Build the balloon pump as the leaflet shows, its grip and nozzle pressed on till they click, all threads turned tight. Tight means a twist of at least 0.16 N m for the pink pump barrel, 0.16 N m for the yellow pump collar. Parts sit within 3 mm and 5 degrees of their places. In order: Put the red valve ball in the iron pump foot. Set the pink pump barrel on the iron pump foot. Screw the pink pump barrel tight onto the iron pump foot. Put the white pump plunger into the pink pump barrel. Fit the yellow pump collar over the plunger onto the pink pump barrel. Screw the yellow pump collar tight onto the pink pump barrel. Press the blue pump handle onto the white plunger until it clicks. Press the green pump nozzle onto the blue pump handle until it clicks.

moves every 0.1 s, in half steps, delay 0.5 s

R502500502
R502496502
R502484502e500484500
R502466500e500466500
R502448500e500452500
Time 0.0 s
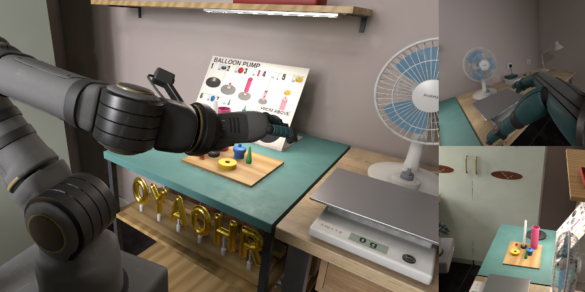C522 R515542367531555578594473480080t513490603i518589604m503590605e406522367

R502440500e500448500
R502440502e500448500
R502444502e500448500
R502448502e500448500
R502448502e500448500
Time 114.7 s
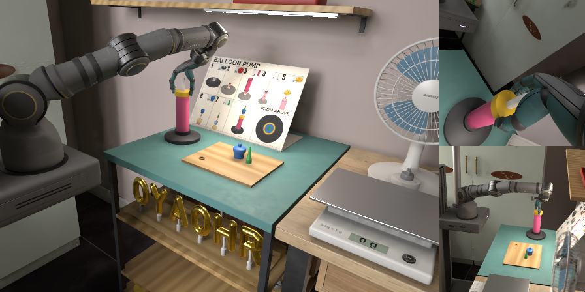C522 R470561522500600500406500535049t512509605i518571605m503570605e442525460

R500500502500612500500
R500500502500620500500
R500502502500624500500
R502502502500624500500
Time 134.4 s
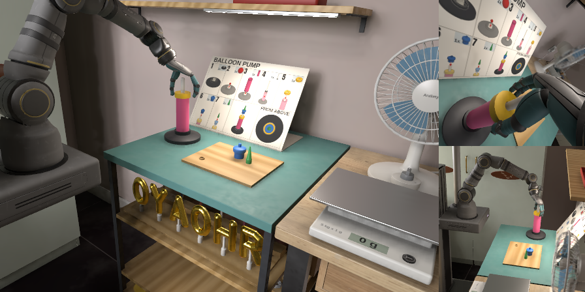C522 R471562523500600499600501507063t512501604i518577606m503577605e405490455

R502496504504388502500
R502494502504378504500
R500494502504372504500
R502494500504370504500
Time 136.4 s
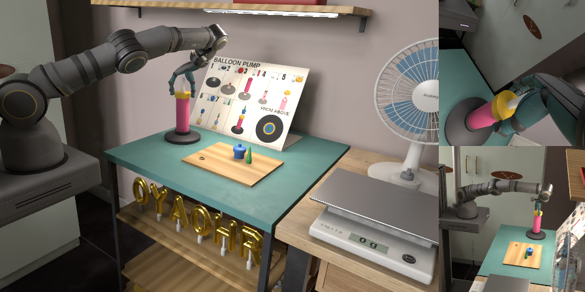C522 R470563522500600500406500535063t513502604i518577606m503577605e441523460

R500498500500510500500t500499500i500497500
R500500500500520500500i500496500
R500500500500532500500
R500498500500556500500t500505500i499499499m500499500
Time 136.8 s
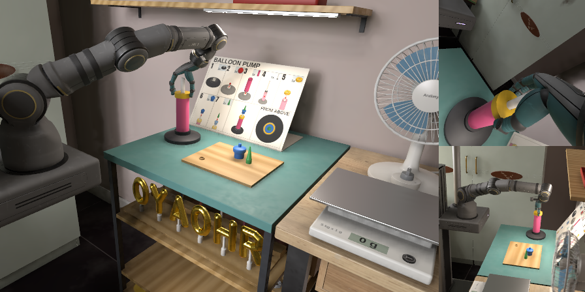C522 R470563522500600500408500539053t513507604i518574606m503571605e442522458

R502498502500580500500t501513499i499495499m500496500
R502498502500604500500t501521498i499489499m500494500
R500500502500620500500t501521497i499487499m500493499
R500500502500628500500t501522497i499485499m500491499
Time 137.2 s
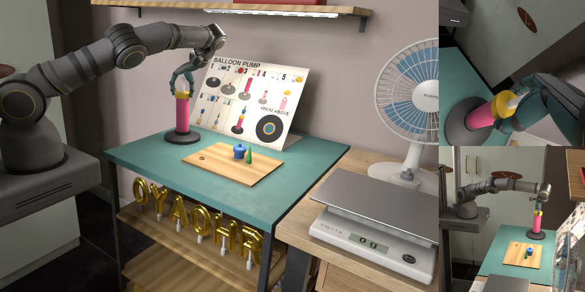C522 R470562522500600500411500545052t512506604i518571606m503571605e442519456

R502502502500632500500
R504502502500630498500i499486498
R504504500498628498500
R504504500500620498500
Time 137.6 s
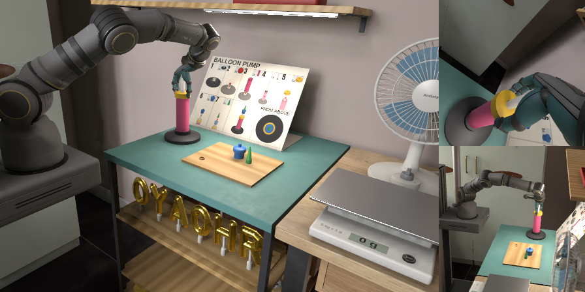C522 R470562522500600499438501578049t513509604i518570605m503570605e438508445

R504502500500612500500
R504502498500606500500
R506502498498606500500
R506502498498610498500
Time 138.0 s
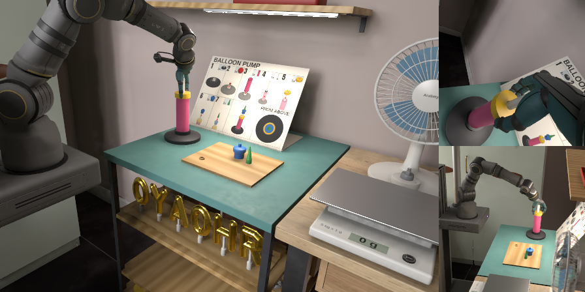C522 R470563523500600499512501599048t512509605i518569606m503569605e421493440

R506502498498618496500
R506502496496626496500
R506502496496632496500e523546583
R506502496496634498500
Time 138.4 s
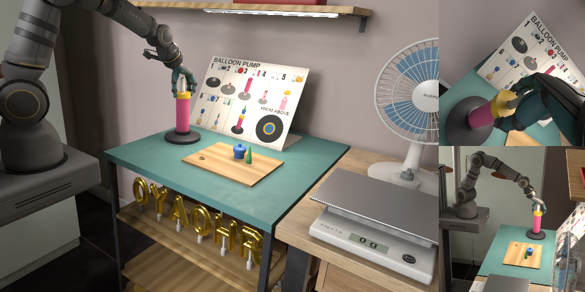C522 R470562523499600500573501568048t513509605i518569605m503569605e407488446

R506502496498634498500
R504502496498632500500t499524496i499488499m501494499
R502502496498622500500
R500502496498608500500
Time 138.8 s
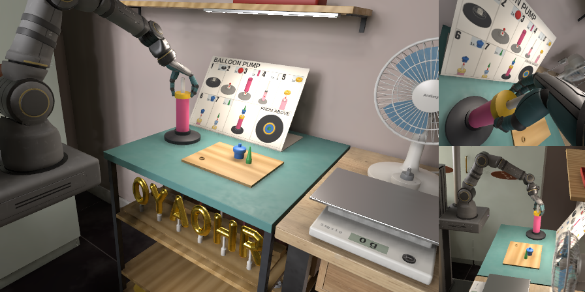C522 R470563523499600501600501505048t513509605i518569605m503569605e404490456

R500502494498572502500
R500502496498538502500t504524496
R500500496498512502500
hold
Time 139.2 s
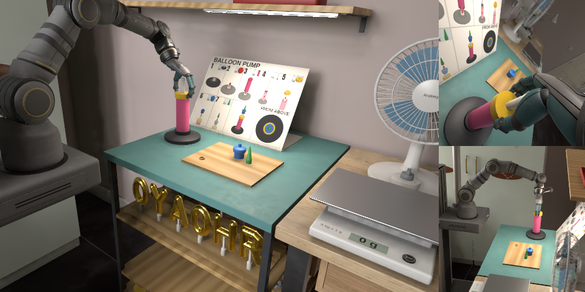C522 R470563523500600501573501431048t512507605i518568605m503568605e410502471

hold
R502500496500496502500t502519498i499490499m500495499
R502500496500490502500t501507500i500496500m500498500
R502500496500476500500t500499500i500501500m500501500
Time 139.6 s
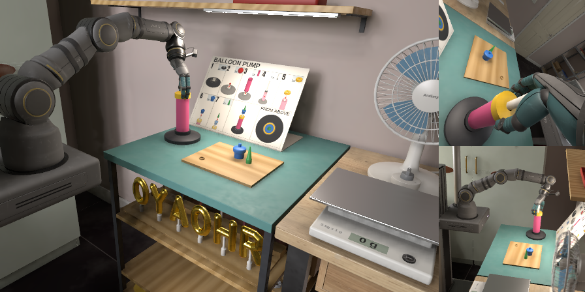C522 R470563522500600501531501405048t510508604i518568606m503569605e417516480

R502500498500456500500
R502502498500424500500t499499500i500502500m500502500
R500500500500396502500t499499500i500503500m500503500
R500500500498378502500t499497500i500506500m500506500
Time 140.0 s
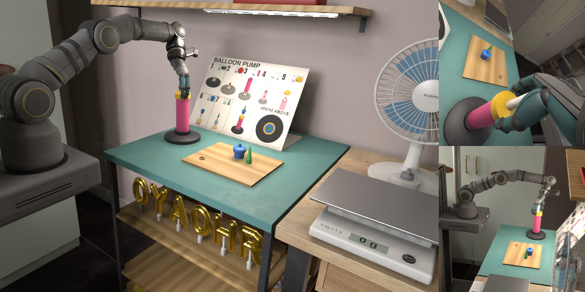C522 R470563522500600500530500405048t512508604i518568606m503569605e417517481

R498500500500370500500t499496500i500507500m500506500
R500500502500368500500t500497500
R498500502500368500500t500499500
R498500502500370500500t501501500i499501500
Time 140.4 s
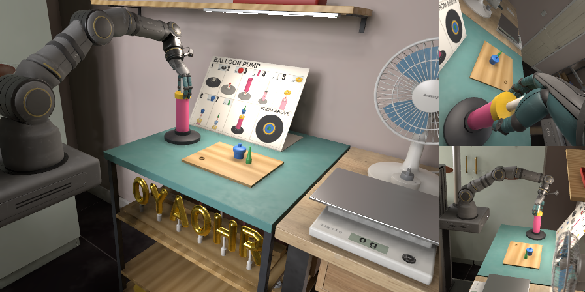C522 R471563522500600501551500414052t513504605i518569606m503570605e413509477

R496500502502372502500
R498500500502380502500
R500498500502390500500t500501500
R502498502502396500500
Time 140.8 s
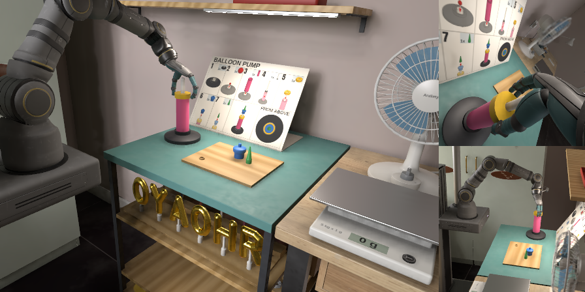C522 R471563522500600500596500473063t512500605i518576606m503576605e406494462

R502498502502396500500e564512458
R502498502504392502500
R502494502504384504500
R502494504506376504500
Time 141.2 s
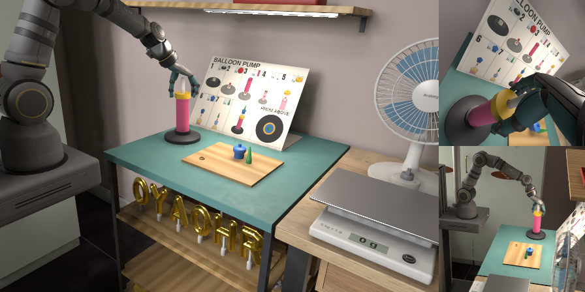C522 R470563522499600499588501548063t513501605i518577606m503576605e404488449

R500494502504372504500
R502496500504370504500
R502498498502370502500
R502500496502372502500
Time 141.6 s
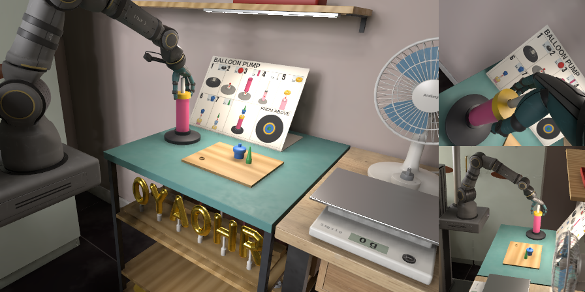C522 R470564522501600498542502591063t513501604i517577606m503576605e413489442

R502502496500382502500
R500502496500398502500
R500502498500434502500
R498500498500468500500
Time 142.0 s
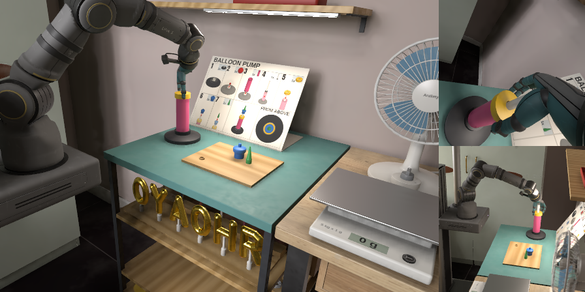C522 R470563523501600499467501594063t513501604i517577606m503577605e431500440

hold
hold
R500500500
hold
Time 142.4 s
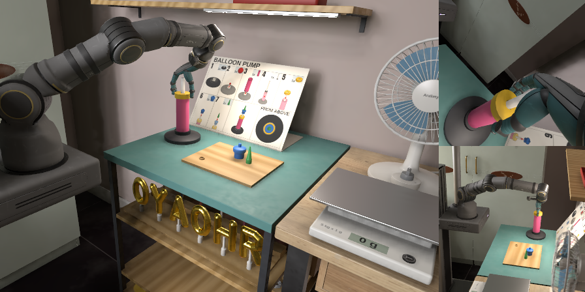C522 R470563522500600500412500548063t513501604i517577606m503577605e442518454

hold
R500498500500502500500t500505500i500497500m500495500
R500498502500504500500
R500498500500506500500t500505500i500497500m500495500
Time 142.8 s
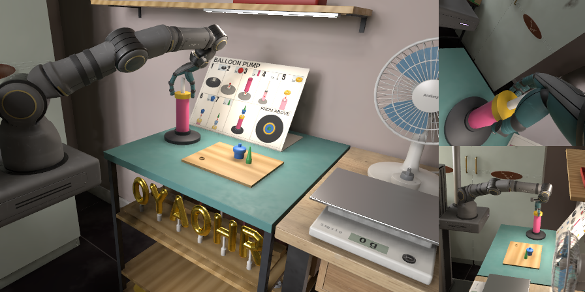C522 R470563522500600501406500535063t513501604i517577606m503577605e442523459

R500500500500506500500t500505500i500497500m500495500
R502500500500506500500t500504500i500497500m500495500
R502500500500506500500t500501500i500497500m501500500
R500500500500508500500t500499500i500497500
R500500500500510500500i500496500
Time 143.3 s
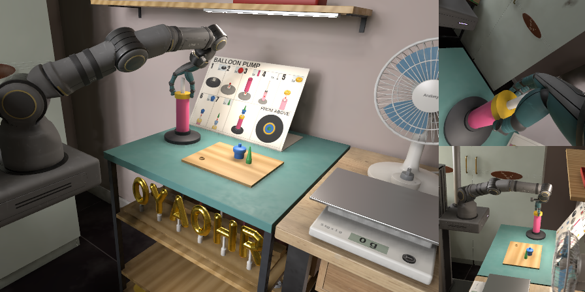C522 R470563522500600501407500537056t513505605i517575606m503572605e442522459

R500498500500520500500t500505500i500499500m500497500
R502498500500532500500t501514499i500494499m500495499
R502498500500556500500t501521498i500489499m500493499
R500500500500580500500t502521497i500487499m500493499
